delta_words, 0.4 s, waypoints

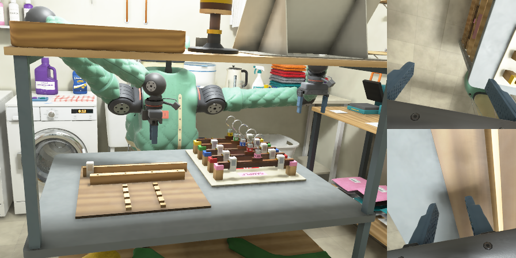R -134 389 1268, 0 100 1, 25 1 -97, 42. L 539 292 1503, 0 100 0, -97 0 -26, 110. Base. Camera 500, 1 26 97, 100 -5 0

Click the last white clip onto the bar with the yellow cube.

R left 119 down 2 near 88 tipaway 0 L right 1 away 1 tipaway 0 B500500500
